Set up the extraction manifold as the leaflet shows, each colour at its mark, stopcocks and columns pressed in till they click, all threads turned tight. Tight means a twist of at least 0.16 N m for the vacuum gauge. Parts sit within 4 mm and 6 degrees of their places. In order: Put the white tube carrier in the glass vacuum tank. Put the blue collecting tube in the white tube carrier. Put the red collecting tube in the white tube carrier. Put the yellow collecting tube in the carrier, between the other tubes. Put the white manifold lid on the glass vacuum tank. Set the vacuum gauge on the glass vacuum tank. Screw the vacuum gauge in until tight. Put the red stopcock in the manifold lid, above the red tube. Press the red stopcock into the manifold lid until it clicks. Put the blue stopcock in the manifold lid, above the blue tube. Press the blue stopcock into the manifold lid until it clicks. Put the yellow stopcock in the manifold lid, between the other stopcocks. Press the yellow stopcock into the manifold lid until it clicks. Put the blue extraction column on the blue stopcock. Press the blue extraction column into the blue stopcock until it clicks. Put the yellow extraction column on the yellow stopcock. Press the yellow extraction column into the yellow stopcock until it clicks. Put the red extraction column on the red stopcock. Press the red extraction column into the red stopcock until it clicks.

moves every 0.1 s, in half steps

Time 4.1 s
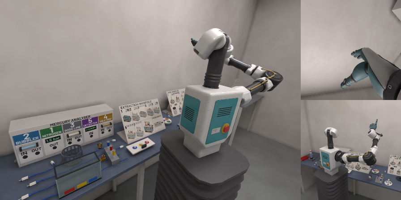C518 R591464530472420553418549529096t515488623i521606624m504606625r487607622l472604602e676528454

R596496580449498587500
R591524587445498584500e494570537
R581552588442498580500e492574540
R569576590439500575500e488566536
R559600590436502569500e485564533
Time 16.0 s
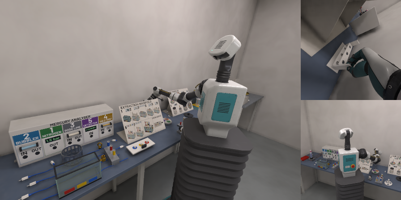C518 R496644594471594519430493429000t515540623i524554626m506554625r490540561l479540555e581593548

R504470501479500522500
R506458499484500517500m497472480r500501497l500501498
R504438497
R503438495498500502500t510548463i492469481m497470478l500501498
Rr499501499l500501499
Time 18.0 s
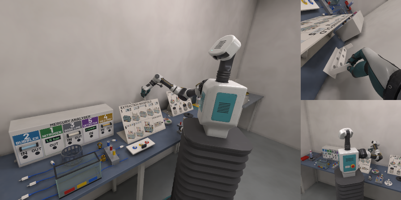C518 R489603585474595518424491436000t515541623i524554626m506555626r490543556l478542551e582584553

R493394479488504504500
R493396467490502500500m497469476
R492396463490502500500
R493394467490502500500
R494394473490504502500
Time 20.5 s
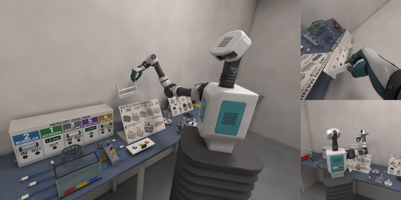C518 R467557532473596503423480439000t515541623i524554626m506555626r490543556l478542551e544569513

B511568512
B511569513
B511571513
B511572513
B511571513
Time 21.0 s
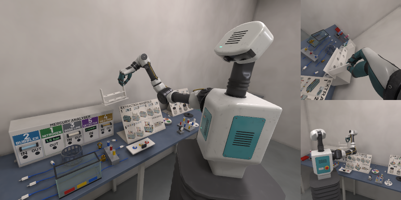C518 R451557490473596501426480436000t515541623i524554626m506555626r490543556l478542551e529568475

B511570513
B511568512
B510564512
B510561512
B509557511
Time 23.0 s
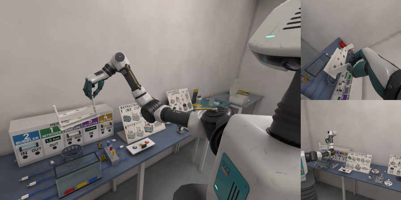C518 R427557417473596499432480430000t515541623i524554626m506555625r490543556l478542551e506568408

hold
R500520490500502500500
R499546478498504498500
R497570470498506498500
R497580468498508498500
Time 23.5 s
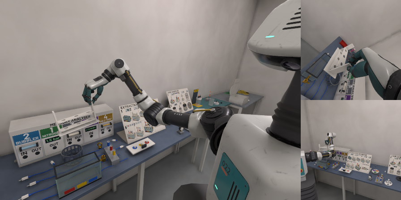C518 R427566414474596499430480432000t516541623i524554626m506555625r490543556l478542551e511574410

R499588466498508498500i491467479m497468473
R501588465496506499500
R505588467496506499500
R507584470496506501500
R507572481498506500500
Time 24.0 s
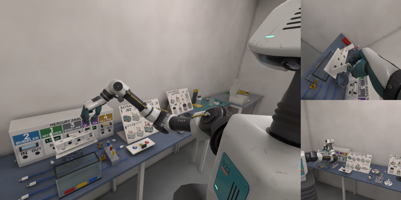C518 R427590406475597498425480437000t516541623i524554626m506555625r490543556l478542551e523586412

R504560489
R501544494
R501532496
R502514498
hold
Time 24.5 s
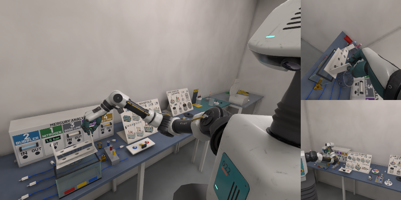C518 R427602405475597498424480438000t516541623i524554626m506554625r490543556l478542551e528591412

hold
hold
hold
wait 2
R498508500500492498500
R496520501501484496500
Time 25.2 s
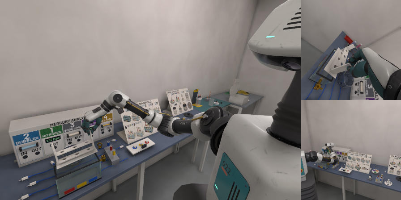C518 R427603405476597498425480436000t516541623i524554626m506554625r490543556l478542551e527591411

R498526498499486496500
R499522496
R499518496500502500500
R497514494500508502500
R493510493500514502500
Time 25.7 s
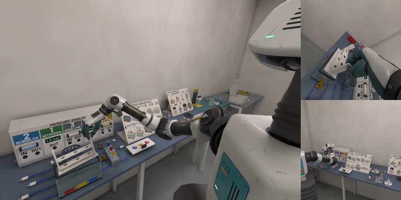C518 R426609405478597497427482434000t516541623i524554626m506554625r490543556l478542551e525594408

R490506489502516502500
R494508487505510503500
R500514488505504505500
R506520489505498507500
R513524490508496509500m497467472
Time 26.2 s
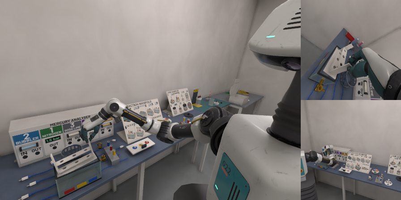C518 R425613403475597502424482438000t515541623i524554626m506555625r490543556l478542551e527598407

R515526490508496511500
R513524490508496509500
R509514492
R503502495503498504500
R501496496500500502500
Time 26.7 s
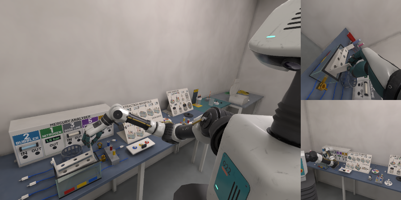C518 R427619402469595507427481434000t515541623i524554626m506555625r490543556l478542551e534599408

hold
R502496498
hold
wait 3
R500496498
hold
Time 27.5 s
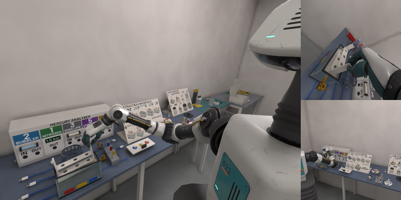C518 R427619402469595506427481435000t515541623i524554626m506555625r490543556l478542551e534599408

hold
R499496496
hold
hold
R507520495501498506500
R511544494503498508500
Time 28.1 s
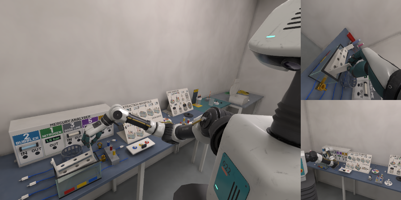C518 R427620402468595507427480434000t515541623i524554626m506555625r490543556l478542551e534600408

R513558494506498509500
R511556494506498509500
R509552492505498507500
R505548493505498503500
R503538493
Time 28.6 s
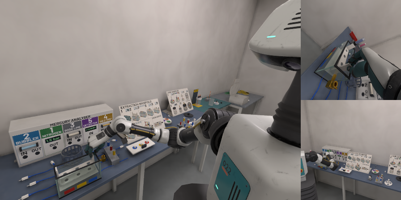C518 R429635401463592510430479432000t516540623i524554626m506554625r490543556l478542551e541605405

R501530496
R499516496
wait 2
Rt507537478i493474485m498474481
Rt502514495i498491496m499490495
Rt500499500i500501500m500501500
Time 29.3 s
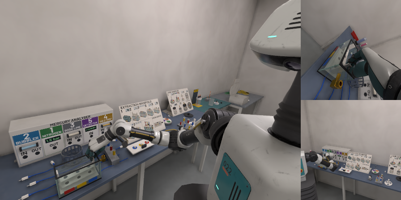C518 R429639401462592511430479432000t515540623i524554626m506554625r490543556l478542551e541607403

R498502498t500497500i500503500m500503500
Rt501497500i500503500m500503500
hold
Rm500501500
Rt501497500
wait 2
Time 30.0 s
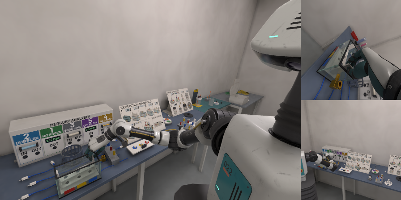C518 R429638401462592511430479432005t515538622i524558626m506558625r490543556l478542551e541607403

Rt501496501
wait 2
Rt502497501
hold
Rt502497500
Rt502498500
R500494498
R500468500t502498501
R499450516500504498500t502489502i500510500m500509500r500499502l500499501
R500452549503512493500t500490502r500498506l501498505
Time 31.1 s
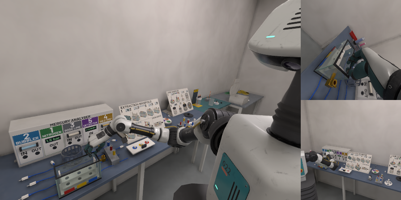C518 R429632404464592512428480433016t517532623i524563626m506563625r490542557l478541551e541604406

R504470576502520488500t498492502i499507500r500499504l500498504
R507488594504524485500t498497501r500497504l500500504
R510496600504526485500r500498504l501499504
R514502599504526485500l501499504
R518502598504526485500
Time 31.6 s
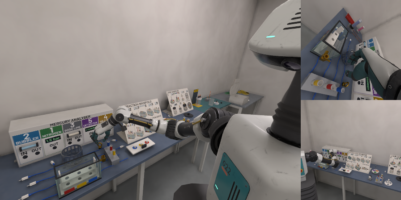C518 R432631429480596520413492450025t515526624i523567626m506567625r490539564l479539559e538596412

R524502597504526485500r500501501
R524510585502524488500r500501501l500500501
R520524564503518491500r500501501
R514536536503510495500r500500501
R506536513
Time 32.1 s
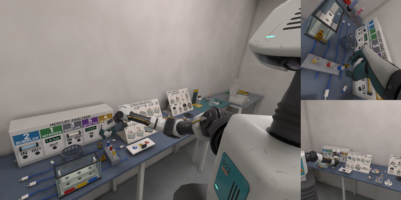C518 R437637447491597524406500465025t515526624i523567626m506567625r490540566l479539560e535594412

R502526500
R501512496
hold
hold
hold
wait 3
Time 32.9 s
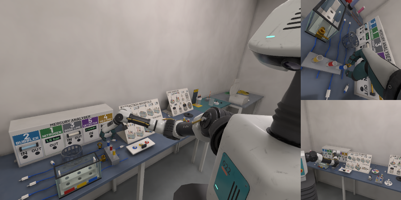C518 R437640447491597524407500465025t515526624i523567626m506567625r490540566l479539560e535595411

R502512500500502500500
R502526500t500505500i500494500m501495500
R502530498
R502524498i500493500m500495500
R502512498t500504500i500493500m500495500
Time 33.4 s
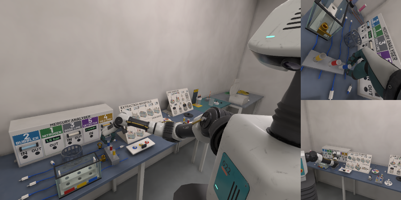C518 R437647447491597524406500465014t515531624i523560626m506561625r490540566l479539560e534598409

Rt500504500i500493499m500495500
Rt500504500i500493499m500495500
Rt500501499i500498499m500499499
Rt501506498i499497499m500498499r500500499l500500499
Rt501511497i499496498m499497498r500500497l501500497
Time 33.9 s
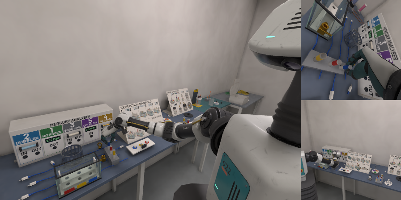C518 R437647447491597524406500465010t515532624i524556626m507558625r490540565l478539559e534598409

Rt501513496i499494498m499495498
Rr500500497l501501497
Ri498493498m500494498r500500497l501500497
R502488498r500500497l500500498
R502476498t501510497m500494497r500500497l500500498
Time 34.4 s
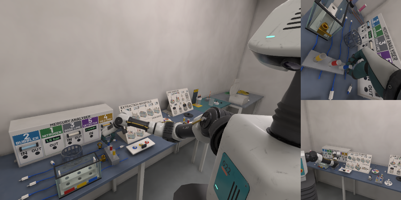C518 R437646447491597524406500465008t515534624i524555626m506558626r491540560l479539555e534598409

R502458500
R504438497t501511497r500501498l500501498
R504440497
R502464498
Rm500495498r499501498l500501498
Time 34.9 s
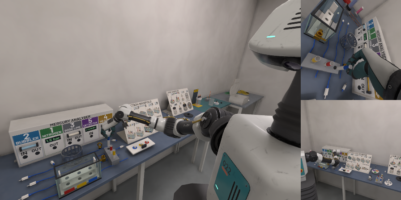C518 R437635447491597524406500465008t515533624i523555626m506557625r491541558l479540552e536593413

hold
hold
Rr500502499l500501500
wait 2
R496468486500502500500
R487440472500506500500
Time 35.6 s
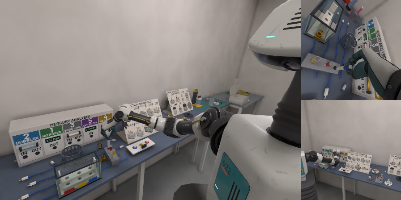C518 R437634447491597524406500466008t515533624i524555626m506557625r490543556l478542551e536593413

R473428446502512500500
R463438419502518498500
R458442403502520500500
R464444402502522502500
R478446400499522504500
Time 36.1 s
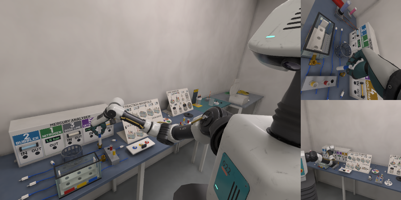C518 R428618427495596527402500480008t515533624i524555626m506557625r490543556l478542551e526600404

R490452396495522505500
R483468395491520506500
R471488397489520506500
R479516406494524499500
R496540426499524494500
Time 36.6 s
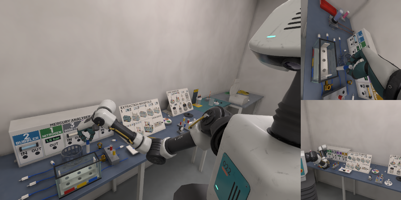C518 R423613402496598521400496501008t515533624i524555626m506557625r490543556l478542551e513611381

R511560458503520493500
R521570491505512495500
R519562503
R509542503
R502520500
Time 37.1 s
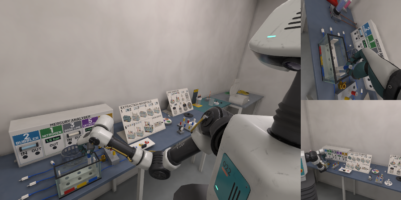C518 R426629397502597523401499510008t515533624i524555626m506557625r490543556l478542551e518618372

hold
hold
hold
hold
hold
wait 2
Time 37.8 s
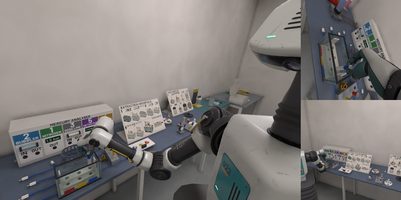C518 R425630397502597523401499510008t515533624i524555626m506557625r490543556l478542551e518619372

R502504498500496500500
R502512500500490500500
R504518499
R504516499
R502508498
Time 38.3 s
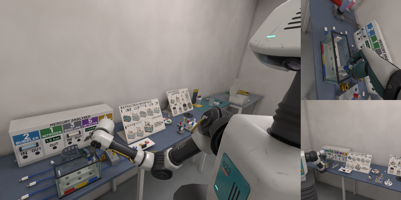C518 R426634397501597523400500506008t515533624i524555626m506557625r490543556l478542551e520619373

Rt503511497
hold
hold
hold
hold
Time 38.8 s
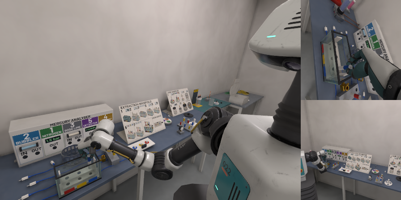C518 R425634397501597523400499506008t516533624i524555626m506557625r490543556l478542551e520619372

hold
R502510498
R502526498
R502536498
R502538498
R502534498t501511497
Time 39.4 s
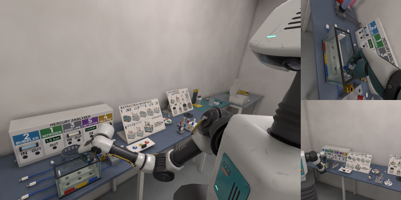C518 R425641397501597523400500506008t516533624i524555626m506557625r490543556l478542551e522621371

R502526498
R502512498
R502502498
hold
hold
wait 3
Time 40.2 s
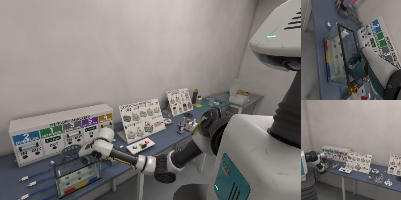C518 R425645397501597523400500506008t515533624i524555626m506557625r490543556l478542551e523622371

Rt500506499i499497499m500497499
Rt500500499i500499500m500499500
Rt500498500i500502500m500502500
Rt500496500i500504500m500504500
Ri500505500m500504500
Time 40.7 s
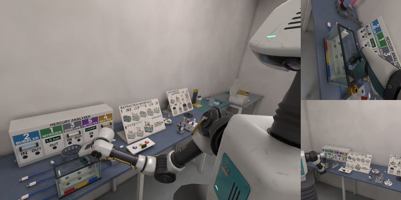C518 R425645397501597523400499506014t515530624i524558626m506561626r490543556l478542551e523622371

Ri500504500m500503500
Rt500501500i500505500m500502500r500499502l500500503
Rr500498506l501498505
Rr500499505l501497506
R502496498r500497504
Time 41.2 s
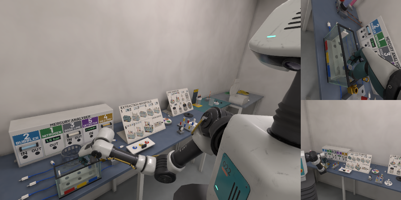C518 R425645397501597523400499506018t515530624i524564626m506563626r490541561l479540557e523622371

Rr500498503l500500502
Ri500499500r500499503l500500502
hold
R502492498
R502468498r500501501
R502440502t500496500i500504500m500504500r500501501
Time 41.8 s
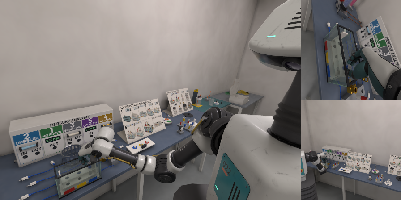C518 R425643397501597523400500506018t515530624i524563626m506563626r490540565l478539559e523621371

R508426523494508503500r500501501
R516430548489516506500t500497500r500500501
R526454573485524506500
R534480586481528507500
R537496581481532507500
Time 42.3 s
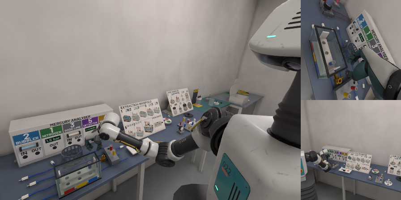C518 R430630411499599513402496521025t515527624i524567626m506567626r490540566l478539559e527614389

R538498571483534507500
R536500561485534505500
R536500559486534504500
R538498563486534502500
R537498565488532502500
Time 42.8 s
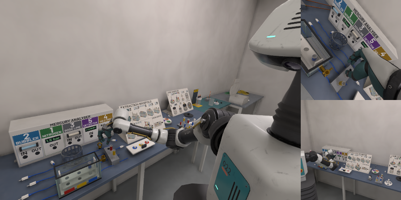C518 R439631428497600499414498550025t515527624i524567626m506567626r490540566l478539559e540604406

R531512556490528502500
R525528541492522501500
R515536520494512501500
R507532505
R502518498
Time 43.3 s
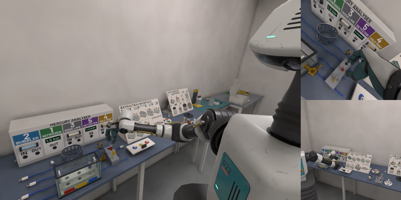C518 R444638437495600493423501563025t515527624i524567626m506567626r490540566l478539559e546600411

R499504496
hold
hold
hold
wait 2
R502514498
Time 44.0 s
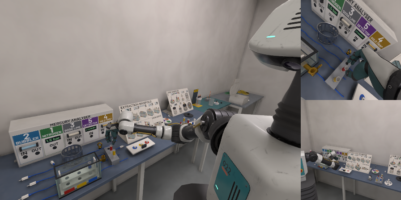C518 R444639437495600493422500563025t515527624i524567626m506567626r490540566l478539559e545601410

R502532500500502502500t500506500i500493500m500494500
R502536498
R502528498t500506500i500493500m500494500
R500514498t500505500i500493499m500494499
Rt500504500i500493499m500494499
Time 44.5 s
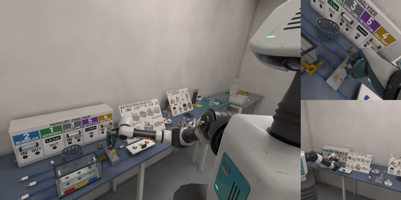C518 R444646437494600493423500564010t515533625i524557626m506559625r490540566l478539559e545605406

Rt500501500i500496500m500499500
R502498498t501506498i499498499m500499499r500500499
Rt501511496i499497498m500497498r500500497l501500498
Rt501513496i499495498m500495498
Rt501509497i499495498r500500497l501501497
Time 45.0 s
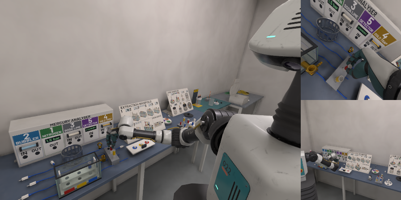C518 R444647437494600493423500564008t515535624i524557626m507559625r490540563l479539557e545605406

Rr500500497
Rt501509497r500500497l500500498
R502490498t501510497r500500497l500500498
R502476498
R500456498r500501497l500501498
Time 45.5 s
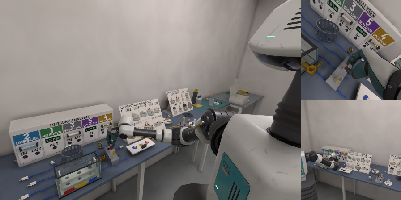C518 R445644437494600493423500564008t515534624i524556625m507558625r490540559l479540554e546604407

R500438498t501511497l500501498
R500440498m499495498l500501498
R501466496r499501499l500501498
R501488496
hold
Rr500501499
